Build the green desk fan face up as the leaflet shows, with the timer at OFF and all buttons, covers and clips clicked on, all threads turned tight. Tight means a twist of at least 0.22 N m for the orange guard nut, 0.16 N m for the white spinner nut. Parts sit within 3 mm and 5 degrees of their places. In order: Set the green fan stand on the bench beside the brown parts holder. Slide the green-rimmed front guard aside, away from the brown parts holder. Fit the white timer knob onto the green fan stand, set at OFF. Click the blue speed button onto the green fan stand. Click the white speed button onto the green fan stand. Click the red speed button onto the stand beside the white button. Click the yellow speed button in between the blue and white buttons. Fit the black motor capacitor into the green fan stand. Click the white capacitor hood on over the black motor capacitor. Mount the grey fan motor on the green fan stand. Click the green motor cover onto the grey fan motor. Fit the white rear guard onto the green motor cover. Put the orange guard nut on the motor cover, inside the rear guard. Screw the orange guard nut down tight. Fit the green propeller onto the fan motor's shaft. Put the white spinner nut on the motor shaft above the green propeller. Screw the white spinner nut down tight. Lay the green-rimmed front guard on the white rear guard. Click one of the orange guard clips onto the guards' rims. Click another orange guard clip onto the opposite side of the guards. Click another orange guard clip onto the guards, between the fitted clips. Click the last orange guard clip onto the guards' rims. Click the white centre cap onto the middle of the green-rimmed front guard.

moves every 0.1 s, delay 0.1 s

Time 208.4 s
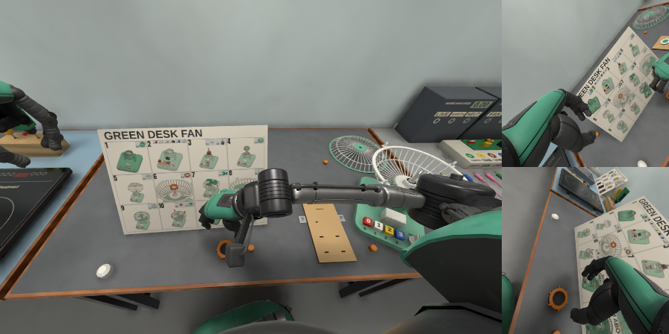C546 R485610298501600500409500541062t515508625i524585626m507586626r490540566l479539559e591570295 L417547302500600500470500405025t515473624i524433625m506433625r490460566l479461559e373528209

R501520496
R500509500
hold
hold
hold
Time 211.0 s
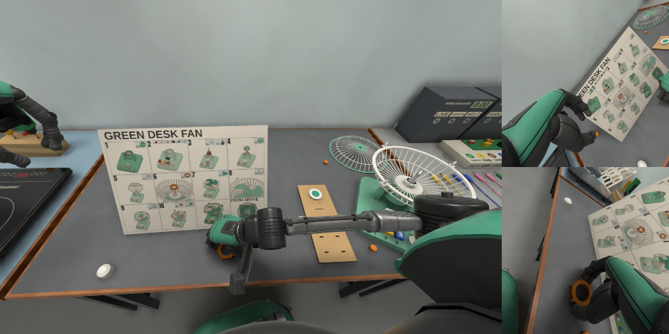C546 R485628294501600500409500541046t515514625i524576626m507574626r490540566l479539559e592575289 L417547302500600500470500405025t515473624i524433625m506433625r490460566l479461559e373528209

R500499500t500500499i500499500m500497500
R500495500t500507499i500497499m500497499r500500499
R500491500t501515498i499495499m499495498r500500497l500500498
R501493500t501520497i499492498m499493497l501500497
R501497500t501518497m499492497r500500497
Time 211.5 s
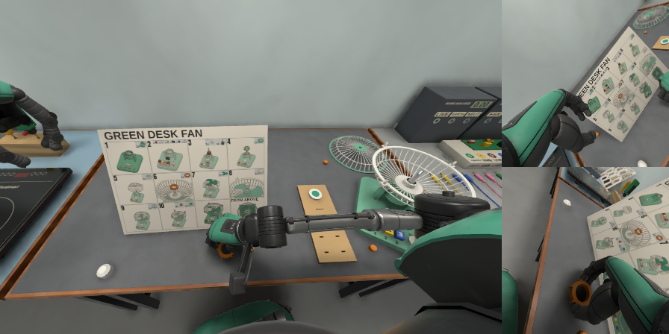C546 R485626294500600500409500541043t515516624i523574625m506573626r491540564l479539557e592575290 L417547302500600500470500405025t515473624i524433625m506433625r490460566l479461559e373528209

Rt501518497i500490498m500490497r500500497l501501497
hold
Rr500500497l500500498
Rr499500497l500500498e500508492
Re500517482
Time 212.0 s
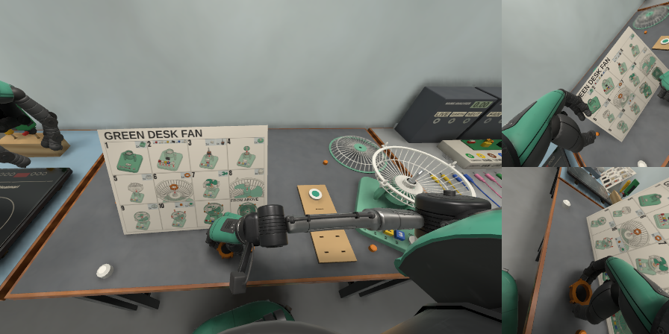C546 R485626294501600500409500541042t515516624i524573625m507572625r491540560l479540554e593575290 L417547302500600500470500405025t515473624i524433625m506433625r490460566l479461559e373528209

R500500499i499492499r500501498l500501498e500523476
Re498523474
Re496523472
Rr499501499l500501499e495523470
Re492523468
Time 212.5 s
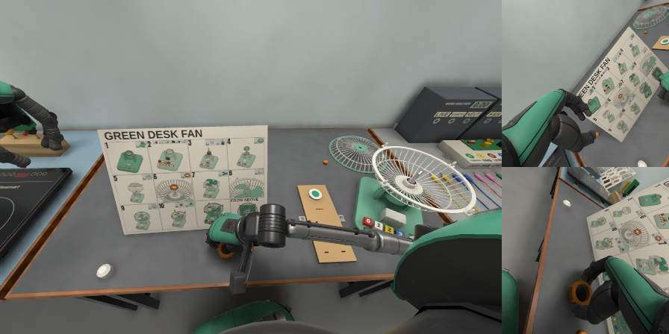C546 R485626294500600500409500541041t515516624i523573625m507572625r490541557l479541552e591588275 L417547302500600500470500405025t515473624i524433625m506433625r490460566l479461559e373528209

Re490523467
Rt502519497r500501499e487522465
Re488518469
R500500500
hold
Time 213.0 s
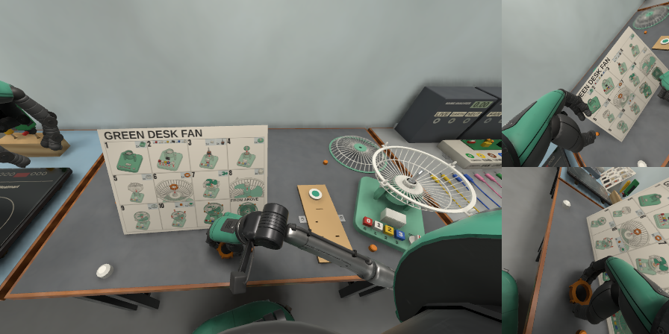C546 R485626294500600500409500541041t515516624i523573625m507573625r490542556l478542551e586596261 L417547302500600500470500405025t515473624i524433625m506433625r490460566l479461559e373528209

hold
hold
Re503497505
Re508491517
R500499500e512485526
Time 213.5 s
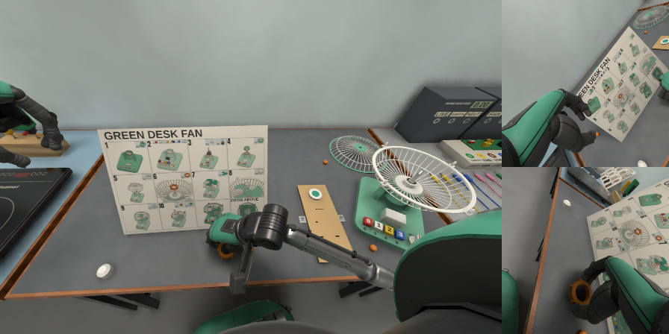C546 R485626294500600501409500541041t515516624i523573625m507573625r490542556l478542551e587595263 L417547302500600501470500405025t515473624i524433625m506433625r490460566l479461559e373528209

Re512482529
Re510481528
Re509481527
R506489505499499501500e511480523
R513475511499497501500e516477518
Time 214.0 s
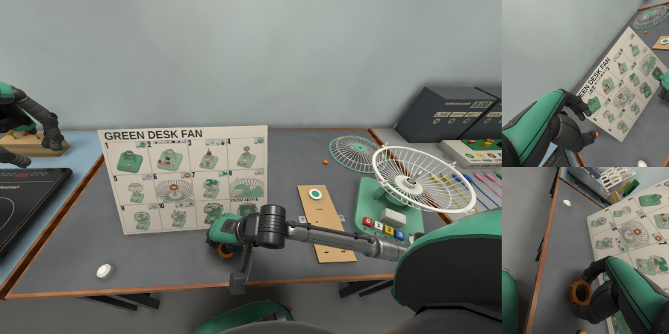C546 R486624295500600500409500541041t515516624i523573625m507573625r490542556l478542551e592585277 L417547302500600500470500405025t515473624i524433625m506433625r490460566l479461559e373528209

R523467519500495500500
R531465525500493500500
R536467530500491500500
R538468531500491500500
R539470531499491500500
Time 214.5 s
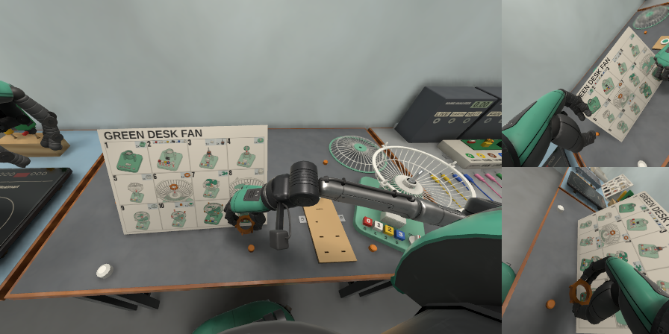C546 R502608308500600501404500529041t515516624i523573625m507573625r490542556l478542551e607564282 L417547302500600500470500405025t515473624i524433625m506433625r490460566l479461559e373528209

R540471530499490500500
R543473527500489500500
R545474523500489500500
R547475519499489500500
R548475517499488500500
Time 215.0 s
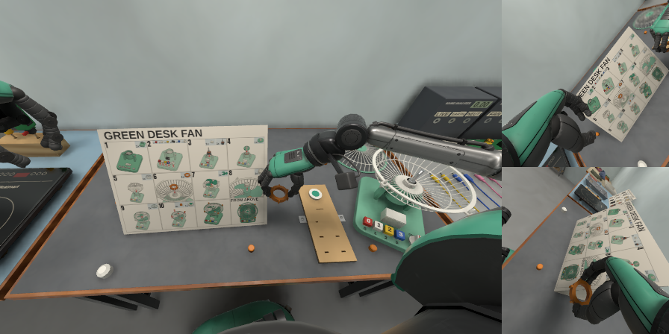C546 R522595320500600501401500513041t515516624i523573625m507573625r490542556l478542551e617543277 L417547302500600500470500405025t515473624i524433625m506433625r490460566l479461559e373528209

R550476515499488500500
R551477512500488500500
R552479510500488500500
R553480508499487500500
R554481506499487499500
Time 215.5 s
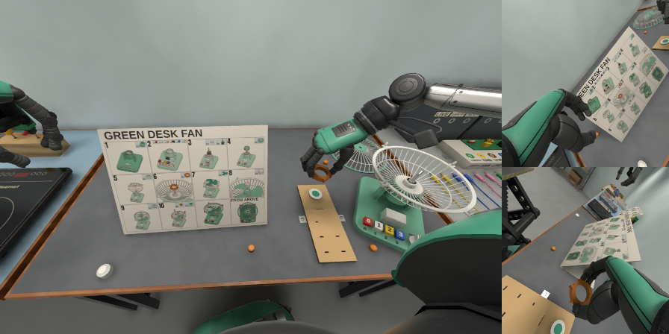C546 R549583328500600501400500492041t515516624i523573625m507573625r490542556l478542551e620519267 L417547302500600500470500405025t515473624i524433625m506433625r490460566l479461559e373528209

R554482505499488499500
R554483503499488499500
R555484502499488499500
R555485502499488499500t501518497i501493499m498490497r500501499
R556487502499489499500
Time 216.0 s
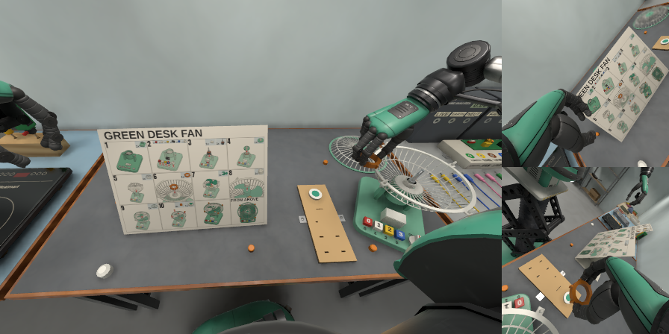C546 R577573330500600501404500471041t515516624i523573625m507573625r490542556l478542551e620514261 L417547302500600500470500405025t515473624i524433625m506433625r490460566l479461559e373528209

R556490502499489499500
R557494502499490499500e500507508
R557501502499490499500e499507512
R556509502499491499500
R545523502499492498500
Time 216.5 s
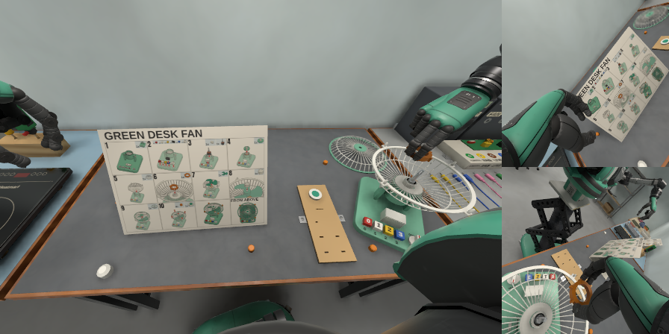C546 R609570332499600502412500453042t515516624i524573626m506572625r490543556l478542551e620518265 L417547302500600501470501405025t515473624i524433625m506433625r490460566l479461559e373528209

R531536501498493498500
R517538500
R506532500499498499500
R501526500
R499524499
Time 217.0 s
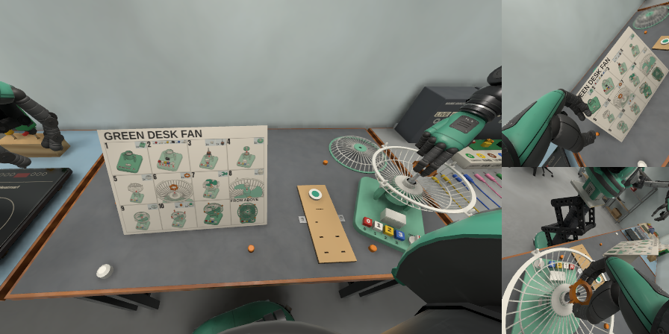C546 R618584332500600500415500448042t515516624i524573626m506572625r490543556l478542551e620525269 L417547302500600500470500405025t515473624i524433625m506433625r490460566l479461559e373528209

R499517499
R500508500
hold
hold
R501502499500500499500
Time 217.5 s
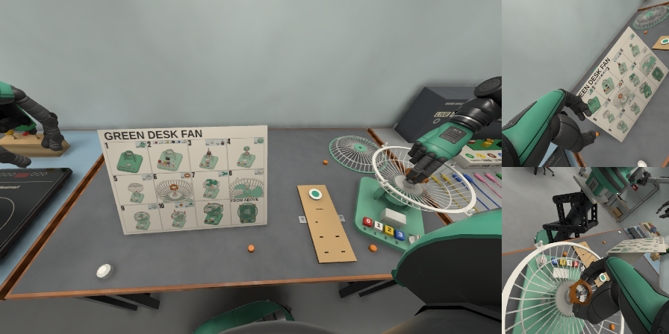C546 R618590332500600500415500448042t515516624i524573626m506572625r490543556l478542551e620527270 L417547302500600500470500405025t515473624i524433625m506433625r490460566l479461559e373528209

R502506499500500498500
R502509499
R501510500
R500511500
R500511500
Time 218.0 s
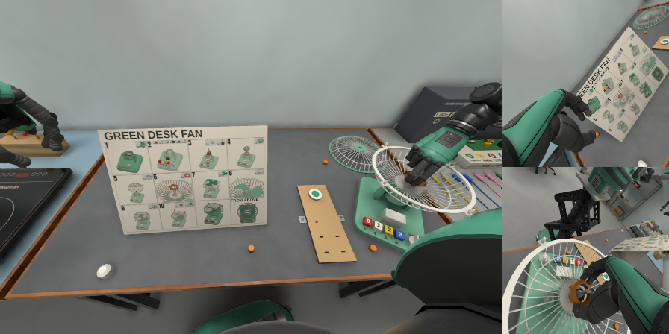C546 R619594332502600500415502448042t515516624i524573626m506572625r490543556l478542551e620527270 L417547302500600500470500405025t515473624i524433625m506433625r490460566l479461559e373528209

hold
R500502500
hold
hold
R500499501500523500500
R500499502500546500500
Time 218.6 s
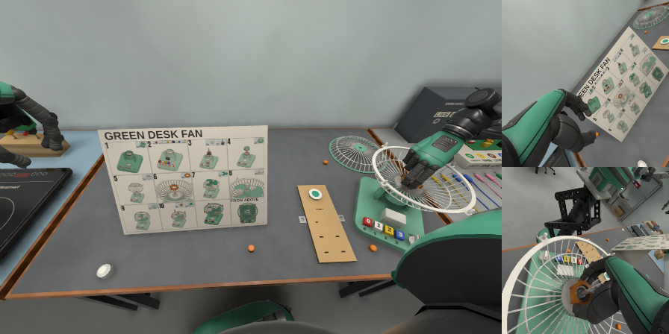C546 R619597332502600500415502448042t515516624i524573626m506572625r490543556l478542551e620529271 L417547302500600500470500405025t515473624i524433625m506433625r490460566l479461559e373528209

R500498502500557500500
R501498502501558500500e503471463
R502498503501559500500e505484454
R503499502501555501500e504491453
R503498501501536501500t499518496
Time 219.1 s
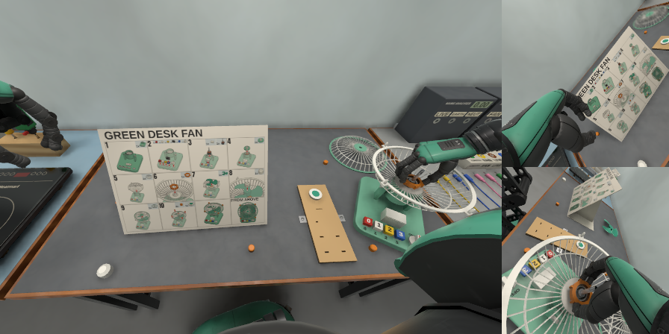C546 R619596332502600498407502537041t516517625i524574626m506573625r490543556l478542551e622514255 L417547302500600500470500405025t515473624i524433625m506433625r490460566l479461559e373528209

R502498501501515500500
hold
hold
Rt499517497i500491498e501504498
Re503510495
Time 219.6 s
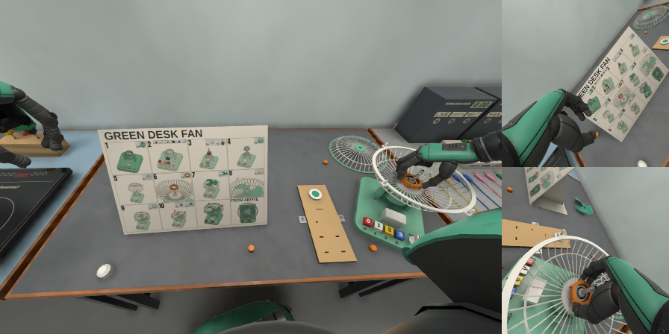C546 R618597332500600498423501564041t516517624i524574626m506573626r490543556l478542551e622512248 L417547302500600500470500405025t515473624i524433625m506433625r490460566l479461559e373528209

Re504514493
Re504515493
Re503515492
Re503517494
Re503517494
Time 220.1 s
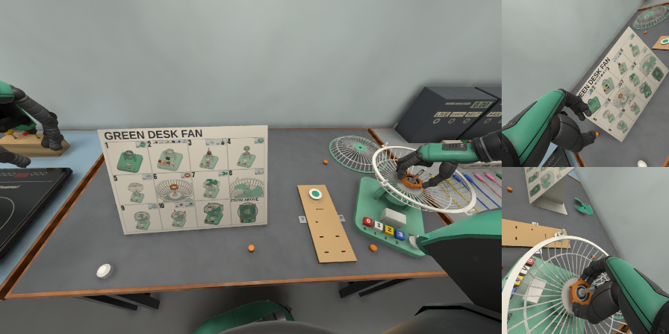C546 R618597333500600499423501564041t516517624i524574625m506573626r490543556l478542551e623519244 L417547302500600500470500405025t515473624i524433625m506433625r490460566l479461559e373528209

Re503518495
R503498501e502517495
R503498501500512499500e500511486
R503499501500532499500
R502499501500544500500t497517497
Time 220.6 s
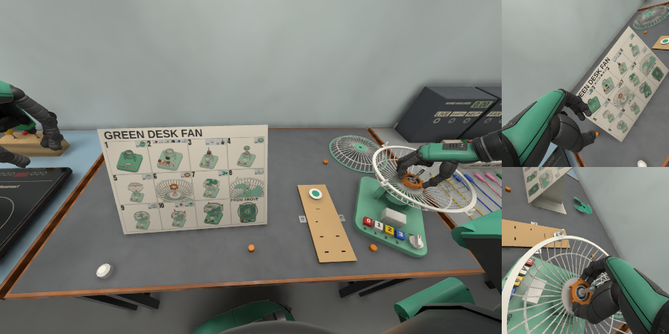C546 R618596332500600498427501568041t516517624i524574625m507573626r490543556l478542551e624526240 L417547302500600500470500405025t515473624i524433625m506433625r490460566l479461559e373528209

R503499501501545500500
R503499501501541499500e491463494
R503499501500534499500
R503499501500529500500
R503499501500526500500e490467514
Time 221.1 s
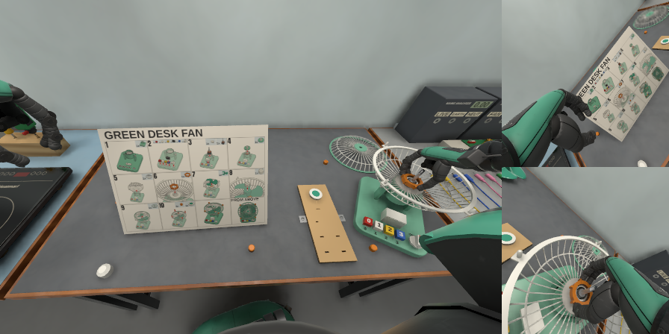C546 R619596333499600499490501600041t515517624i524574625m507573625r490543556l478542551e621511234 L417547302500600500470500405025t515473624i524433625m506433625r490460566l479461559e373528209

R502499500500527500500
R502499500500529500500e500498502
R503499500501531499500
R503499500501535499500t501518497
R503499500500541499500
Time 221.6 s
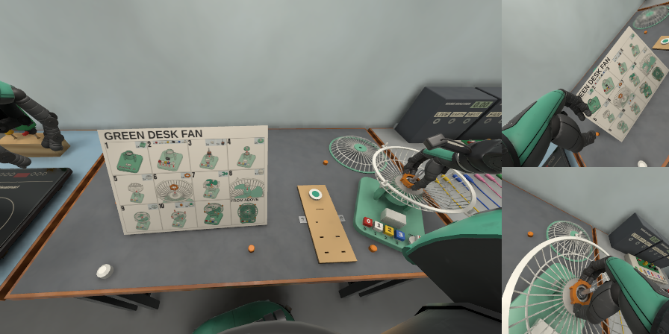C546 R618597333498600500539501592041t514516624i524573625m507573625r490543556l478542551e619505238 L417547302500600500470500405025t515473624i524433625m506433625r490460566l479461559e373528209

R503499499500547500500
R502499499500550500500
R502499499500545500500
R501499499500526500500
R501499499499509500500
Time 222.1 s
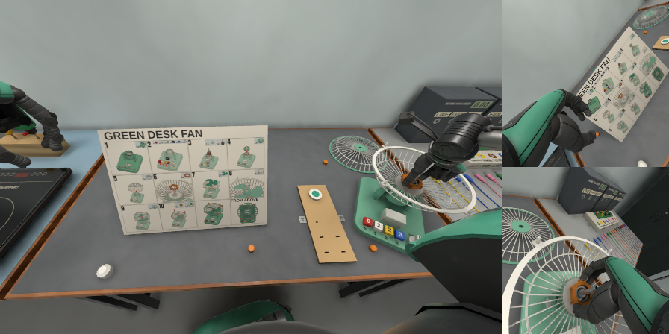C546 R619597333499600502593501536041t514516624i524573625m506572625r490543556l478542551e622514249 L417547302500600500470500405025t515473624i524433625m506433625r490460566l479461559e373528209

R500499498
hold
Rt501512498i500495499m500494498
R500499498500500500500t500503500i500499500m500499500
Rt500499500i500501500m500501500
Rt499499500i500501500m499501500
Rt499498500i500502500m499502500
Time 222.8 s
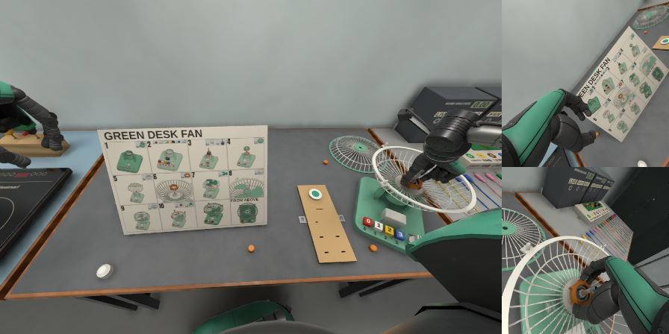C546 R619597333499600501596501528045t515514625i524574625m507574626r490543556l478542551e622516251 L417547302500600500470500405025t515473624i524433625m506433625r490460566l479461559e373528209

Rt499498500i500502500m499502500
R499500499500493500500t500494500i500507500m500508500r500499502l500499501
R499500500500474500500t500493500i500510500m500512499r500497503l500499504
R499500500500455499500t501496500m500509499r500498506l500499503
R499499499500446499500t501499500m500503500r500499504l501499505
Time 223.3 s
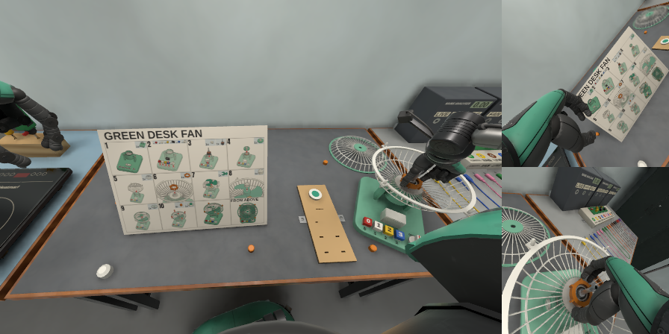C546 R619597333499600501587501550061t514508625i524583625m506585625r490541558l478541553e621511244 L417547302500600500470500405025t515473624i524433625m506433625r490460566l479461559e373528209

R498499498500447499500t501501500l500500503e491481474
R499499499500459500500r500500502l500500503
R500499500501471500500r500500502
R500499501501477500500r500500502e493482504
R500500500500479500500r500500502l501500501
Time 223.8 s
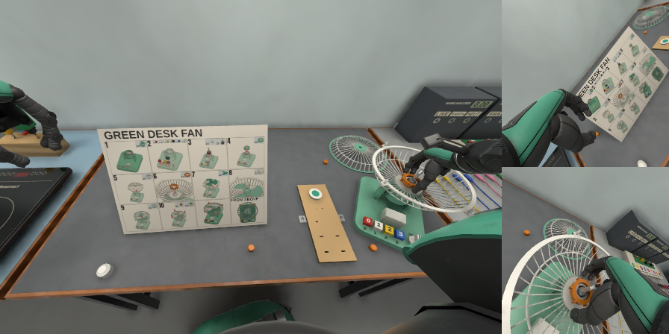C546 R618597332500600499530501595062t515508625i524585625m506585626r490540563l478540558e617502238 L417547302500600500470500405025t515473624i524433625m506433625r490460566l479461559e373528209

R500499500500479500500r500500502e498495503
R501499500501478500500r500500502
R501499500501476500500l500499501
R500500499500476500500
R499500499500476500500
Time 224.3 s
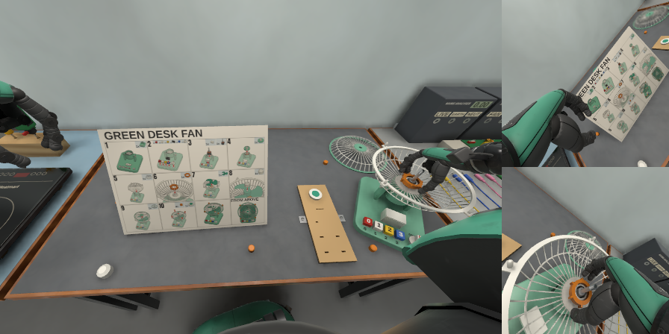C546 R619597333500600500496500600062t515508625i524585625m506585626r490540566l479540559e619506236 L417547302500600500470500405025t515473624i524433625m506433625r490460566l479461559e373528209

R499500499499471500500
R499500499500460499500
R500500500500452499500
R501500500501447500500
R501500500500445500500
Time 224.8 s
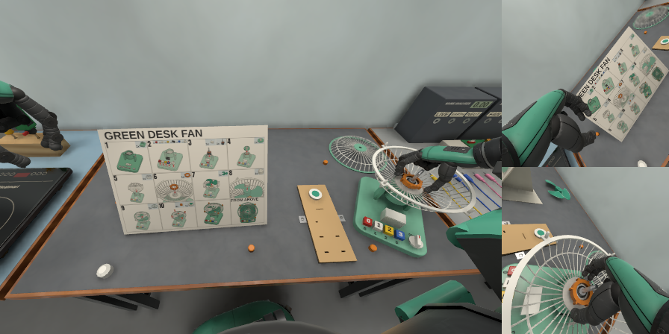C546 R619597332501600500432501573062t515508625i524585625m506585626r490540566l478539560e624528240 L417547302500600501470501405025t515473624i524433625m506433625r490460566l479461559e373528209

R501500500500444499500
R502500500500444499500t500503500i500496500m500496500
R502500500500444499500t500504500i500495500m500495500
R501501500499451499500i500495500m500495500
R501501500499471499500t500504500i500495500m500495500
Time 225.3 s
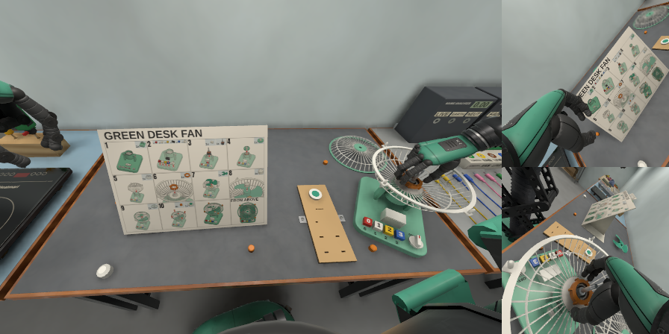C546 R619596332500600501401500483056t515511625i524581625m506582626r490540566l478539560e622533264 L417547302500600500470500405025t515473624i524433625m506433625r490460566l479461559e373528209

R501501499499489499500t500504500i500495500m500501500
Ri500495500m500502500
R501500499t500504500i499500500
Rt500504500i500501500
R501500500500507500500t500504500i500501500
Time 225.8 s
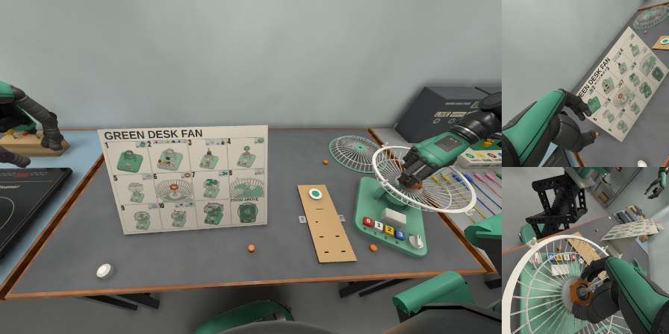C546 R619597332500600500406500466049t515515625i524578626m506581626r490540566l478539560e622533266 L417547302500600500470500405025t515473624i524433625m506433625r490460566l479461559e373528209

R500501500500527500500t499505500
R500500499500546500500t499505500
R500500498500554500500t500501500i500499500m500498500e508494451
R499500498500556501500t503507499i499496500m500494499r500500499l500500499
R499500499501556501500t502514497i499492499m500491498r500500497l501500497
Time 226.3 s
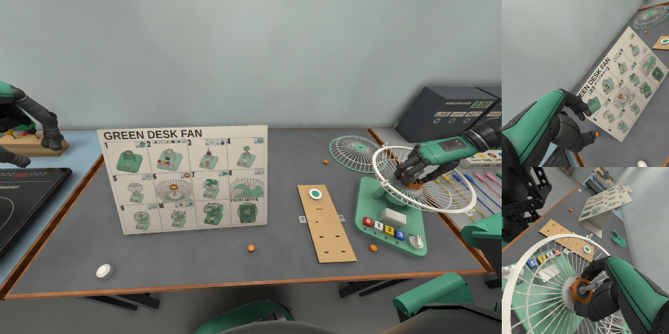C546 R619597332501600500404501529046t513519625i524579626m506583626r490540566l478539560e625530248 L417547302500600500470500405025t515473624i524433625m506433625r490460566l479461559e373528209

R499500499501556500500t502517496i499492499m500491498
R499500499501554500500t502517496i499491499m500490498r500500497l501501497
R499499499501550500500r500500497
R499499500501539501500r500500497l500500498
R499499500501528501500m500489498r500500497l500500498
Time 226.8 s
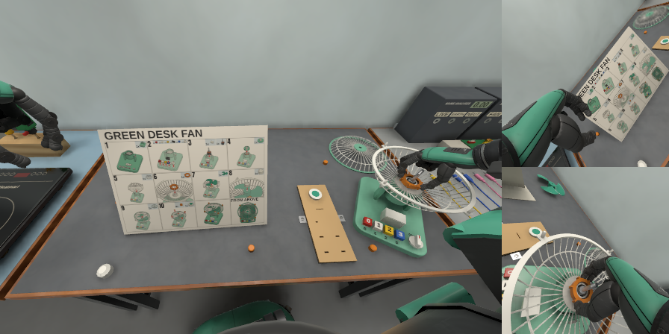C546 R619597332501600500460501592043t514522624i524577626m506582625r490540562l479540556e623520233 L417547302500600500470500405025t515473624i524433625m506433625r490460566l479461559e373528209

R499499500500523500500
R500500500500521499500t501517496m500490498r500501497l500501498
R500499500500521499500e483455524
R499500500500520500500
R498500500500519501500r499501499l500501498e492483512
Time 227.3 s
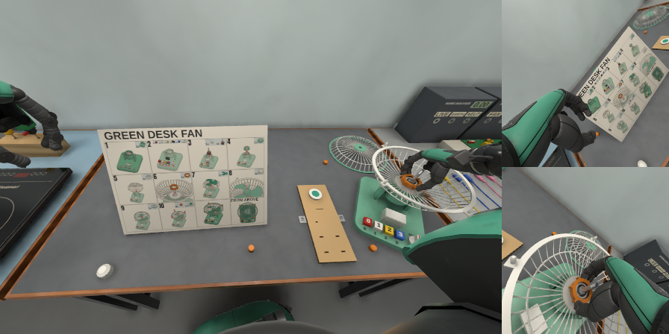C546 R619597332501600500506500600043t514521624i524577626m506581625r490541557l479541553e615497242 L417547302500600500470500405025t515473624i524433625m506433625r490460566l479461559e373528209

R499500500501518501500
R500500500501518501500
R500499500500519500500r500501499
R500500501500519500500
R500500501500525500500
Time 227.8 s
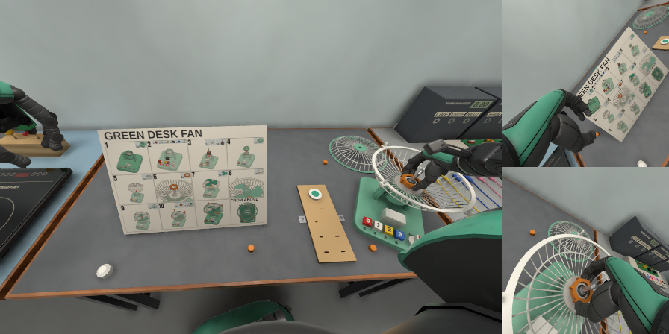C546 R618597332501600500538500593043t513521624i524576626m506581625r490542556l478542551e617502239 L417547302500600500470500405025t515473624i524433625m506433625r490460566l479461559e373528209

R500500501500539501500e507515513
R500500501500551501500
R500500501500555500500
R500500501500546500500t501509498i500496499m500495499
R500500500499526500500t500501500i500499500m500499500
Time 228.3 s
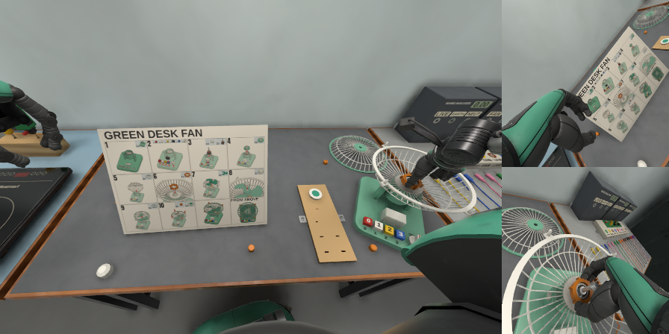C546 R618597333500600501591499541043t513521624i524576626m506581625r490542556l478542551e621512250 L417547302500600500470500405025t515473624i524433625m506433625r490460566l479461559e373528209

Rt501500500i500501500m500501500
Rt501499500i500502500m500502500
Rt501499500i500503500m500502500
R500500500500500500500t500498500i500503500m500503500
Rt501489500i500507500m500507500r500498502l500499501
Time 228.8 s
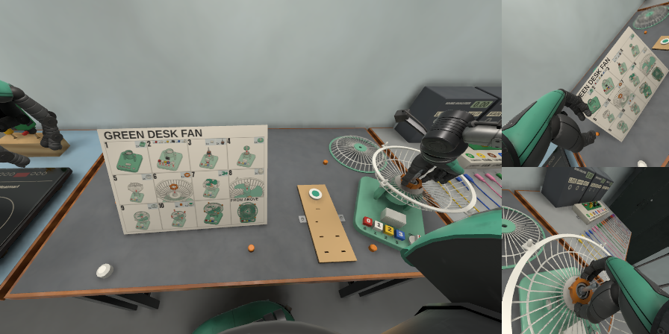C546 R618597333500600500596500527048t513518624i524579626m506583625r490542556l478542551e622514252 L417547302500600501470500405025t515473624i524433625m506433625r490460566l479461559e373528209

Rm500505500r500498506l501498505
Rt502493500m500501500l500499504
R500499500500494500500m500497500l501498504
R500499500500475500500r500500502l500499504
R500500499500457500500r500500502l501500504
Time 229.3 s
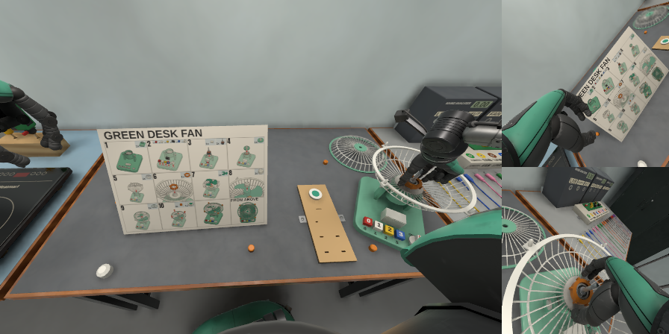C546 R618597333500600500594500534063t515508624i524585626m506586626r490540562l479539556e621511249 L417547302500600500470500405025t515473624i524433625m506433625r490460566l479461559e373528209

R500499498500448500500r500500502
R500499498500449500500r500500502
R500499498501457500500r500500502l500500501
R500500499501464500500
R500500499500468500500r500500501
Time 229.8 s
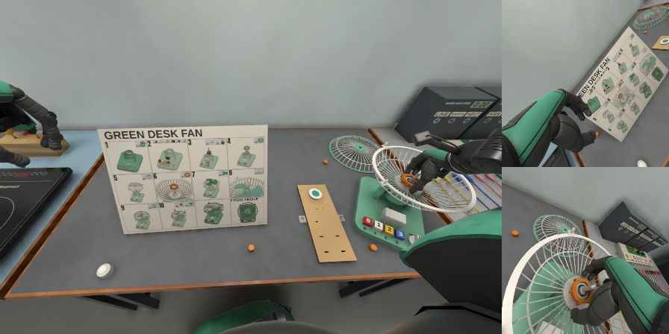C546 R618597332500600500545500590062t515508624i524585626m506586626r490540565l479539559e617502240 L417547302500600501470500405025t515473624i524433625m506433625r490460566l479461559e373528210

R500500500500474500500e487475518
R502498502501481500500e498496503
R502498501501485500500
R501500499500485500500e515531477
R499500499500484500500
